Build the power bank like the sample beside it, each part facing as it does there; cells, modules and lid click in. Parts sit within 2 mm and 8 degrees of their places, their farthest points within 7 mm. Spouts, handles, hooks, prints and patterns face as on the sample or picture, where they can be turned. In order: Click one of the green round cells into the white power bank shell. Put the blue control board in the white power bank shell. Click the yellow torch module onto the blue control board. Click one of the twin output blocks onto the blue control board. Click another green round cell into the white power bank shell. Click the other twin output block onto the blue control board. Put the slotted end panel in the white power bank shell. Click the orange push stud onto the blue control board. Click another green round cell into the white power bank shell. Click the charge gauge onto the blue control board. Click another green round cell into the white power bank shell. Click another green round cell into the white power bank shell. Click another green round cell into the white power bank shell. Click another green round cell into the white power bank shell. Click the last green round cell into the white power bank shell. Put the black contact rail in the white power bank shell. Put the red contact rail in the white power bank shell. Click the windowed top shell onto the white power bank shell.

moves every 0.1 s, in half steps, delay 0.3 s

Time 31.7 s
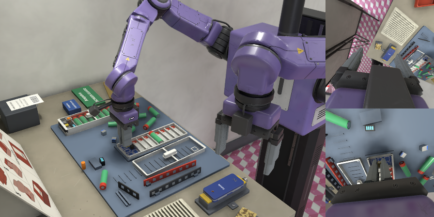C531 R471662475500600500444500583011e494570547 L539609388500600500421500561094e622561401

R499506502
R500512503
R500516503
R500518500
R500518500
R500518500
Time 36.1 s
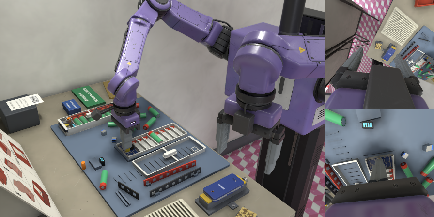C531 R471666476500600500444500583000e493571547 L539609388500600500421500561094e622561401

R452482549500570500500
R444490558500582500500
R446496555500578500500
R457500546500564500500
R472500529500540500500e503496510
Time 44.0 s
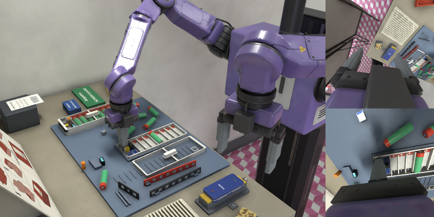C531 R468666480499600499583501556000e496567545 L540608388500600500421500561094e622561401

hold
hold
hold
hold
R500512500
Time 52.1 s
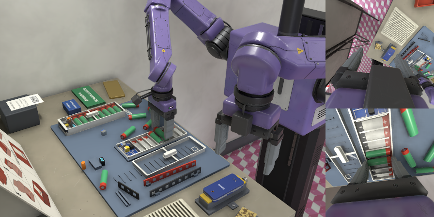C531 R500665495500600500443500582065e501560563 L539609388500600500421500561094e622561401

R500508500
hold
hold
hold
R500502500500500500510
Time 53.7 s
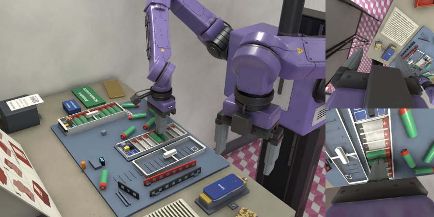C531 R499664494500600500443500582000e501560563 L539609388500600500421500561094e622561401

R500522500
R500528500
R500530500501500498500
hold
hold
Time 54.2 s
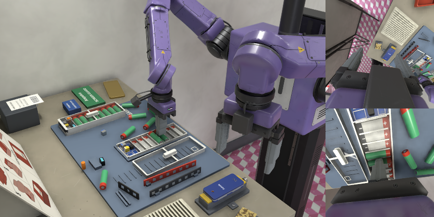C531 R499666494499600500444500583000e500561562 L539609388500600500421500561094e621561401

hold
R499512502
R499498502
R492490501
R480486503501498498500
R448480507500494500500
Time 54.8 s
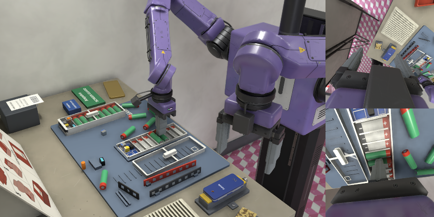C531 R499666494500600500444500583000e500561562 L539609388500600500421500561094e622561401

R415480513500490500527
R376486515500488500500
R351494519500486500500
R338498520500484500500
R337500521500484500500e474532489
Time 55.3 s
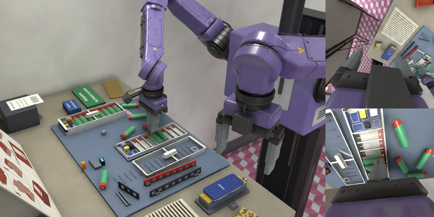C531 R487662496500600500440500580027e499563566 L539609388500600500421500561094e622561401

R352500517499486502500
R375500516499488502500
R414502510500492503500
R449500506502494501500
R479500502
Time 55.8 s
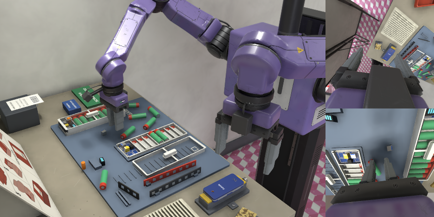C531 R458662499501600500433501574027e495569566 L539609388500600500421500561094e622561401

R493502500
R498506499
R500510500
R500510500
R500510500
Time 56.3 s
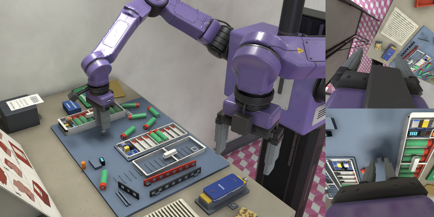C531 R449662501501600500430500571027e492572563 L539609388500600500421500561094e622561401

hold
hold
hold
R501504498499502502500
R501508498499504502500
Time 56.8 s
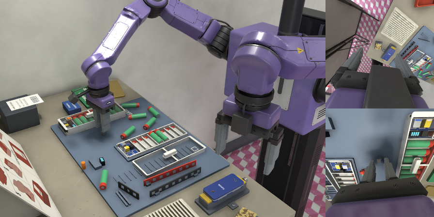C531 R449664500500600500430500571027e492573563 L539609388500600500421500561094e622561401

R503516500
R502522501
R502520501
R500514500
hold
R500502500500500500473
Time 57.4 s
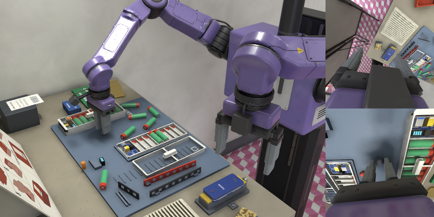C531 R450667500500600500431500573027e491574562 L539609388500600500421500561094e622561401

hold
hold
hold
hold
R500494500
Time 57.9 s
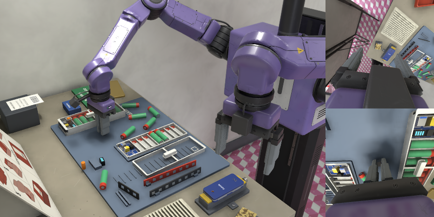C531 R449668500500600500431500573013e491574562 L539609388500600500421500561094e622561401

R501488498
R507474493500492500500
R513464485500478500500
R528462468500454500500
R542470451501432498500
R554484438501414498500
R560494430501404498500
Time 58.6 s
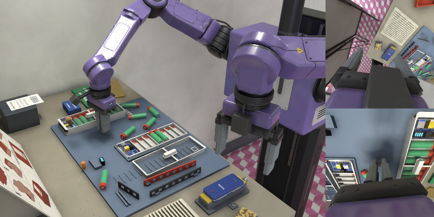C531 R451664499500600500427500568013e492573562 L539609388500600500421500561094e622561401

R562498427498398499500
R564500425498398499500e504498454
R564500425498398499500
R561500428498400499500
R555500436500412500500
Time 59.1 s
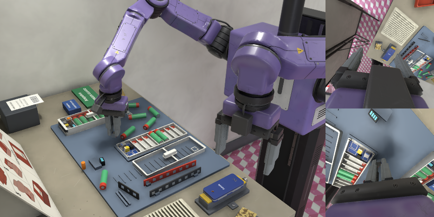C531 R463661484500600501400500505013e492571555 L539609388500600500421500561094e622561401

R544500448498428499500
R529500467498452499500
R516500482498474499500
R507500493500488500500
R501502498
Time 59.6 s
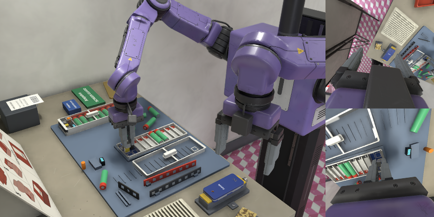C531 R473661472500600501413500450013e493571547 L539609388500600500421500561094e622561401

R500506500
R500510500
R500512500
hold
hold
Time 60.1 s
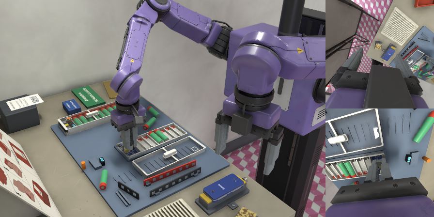C531 R475661471500600500418500443013e493572545 L539609388500600500421500561094e622561401

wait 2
R500504503500502500500
R500508503
R500512503
R499516502
R500518500
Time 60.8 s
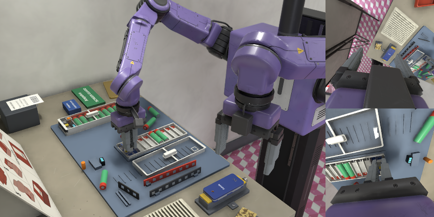C531 R475663471500600500418500443013e493573545 L539609388500600500421500561094e622561401

R500518500
R500516500
R500512500
R500508500
hold
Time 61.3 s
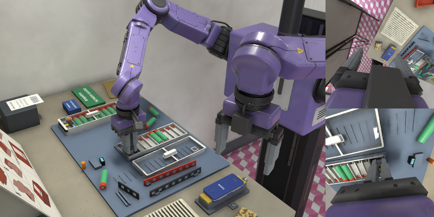C531 R475666471500600500417500444013e492574544 L539609388500600500421500561094e622561401

hold
R500504500500500500510
R502498501500500500506
R502488501
R500476500
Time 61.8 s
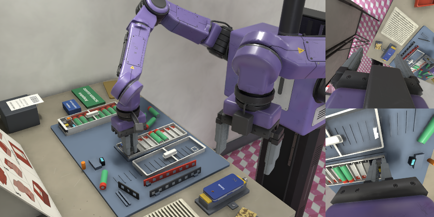C531 R474667471500600500417500444017e492575544 L539609388500600500421500561094e622561401

R500478500
R497486500500500500481
R497496500
R497502500
R500508500
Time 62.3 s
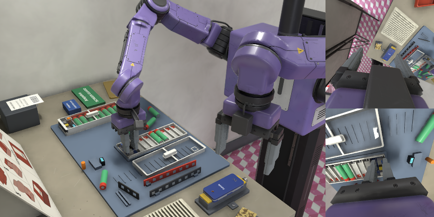C531 R475664471500600500417500444000e492573545 L539609388500600500421500561094e622561401

R500514500
R500522500
R500526500
R500530500
R502538501
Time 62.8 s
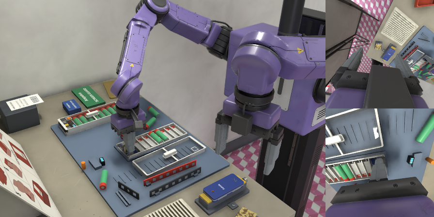C531 R474665471500600500417500444000e492574545 L539609388500600500421500561094e622561401

R502540501
hold
R499534502
R499530502
hold
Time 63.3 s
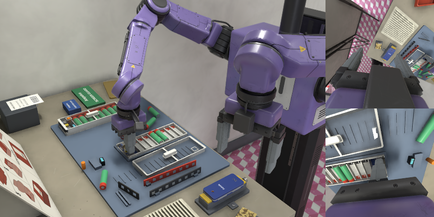C531 R474666471499600499417498444000e492575544 L540608388500600500421500561094e621561401

hold
hold
R499512502e501498496
R500496500e506490499
R499490494501498498500
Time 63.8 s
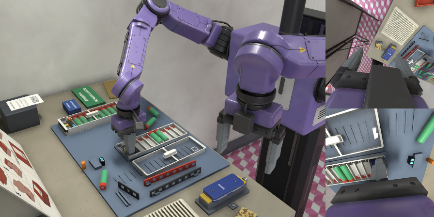C531 R474666471499600500417499444000e492575544 L540609388500600500421500561094e622561401

R500484483500496500500
R503474455500490500500
R506470423500486500515
R507474387500478500500
R507484363500474500500
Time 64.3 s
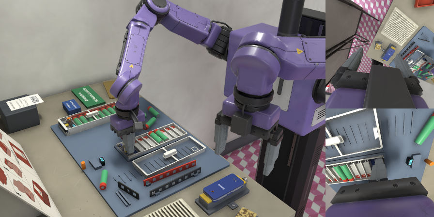C531 R474665470500600500418500443000e492574543 L539609388500600500421500561094e622562401

R507492350500470500500
R507498353498472499500
R508500375497476500500
R505500403497480500500
R503500441
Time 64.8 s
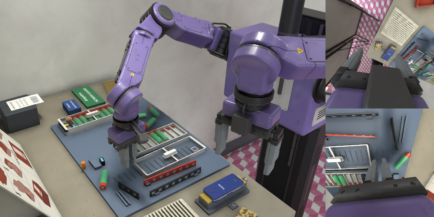C531 R475660442500600501430501429015e498581519 L539609388500600500421500561094e622561401

R500500468
R501502488
R500504497
R500508500
R500512500
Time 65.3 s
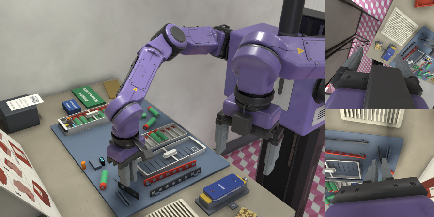C531 R476660429500600500436500423015e505590506 L539609388500600500421500561094e622561401

R500512500
hold
hold
hold
R497504500500498500500
